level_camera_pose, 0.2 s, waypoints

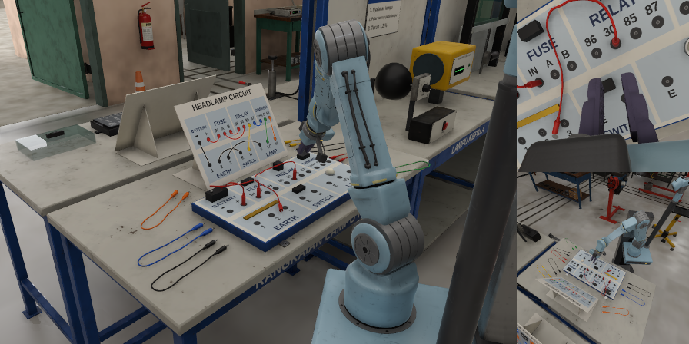R 137 535 1274, -29 84 46, 85 0 52, 18. Base. Camera 666, 0 43 90, 100 0 0
R534634569471584546585500552018 B500500500

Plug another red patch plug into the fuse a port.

R533630566478588543590500545023
